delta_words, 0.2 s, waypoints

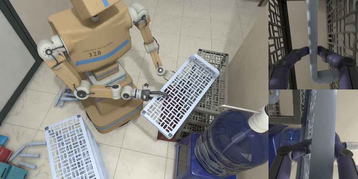R 174 926 559, 99 0 -16, 0 -100 0, 0, tips 0 3 139, 0 16 149. L 434 1071 682, 82 12 -55, -10 99 7, 9, tips 0 12 145, 0 -13 146. Camera 1588, -1 83 55, 100 1 0

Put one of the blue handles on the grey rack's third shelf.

R right 0 tipaway 0 open 1t500526476i500454472 L right 14 down 3 near 30 tipaway 0 close 9t500489495i500518492
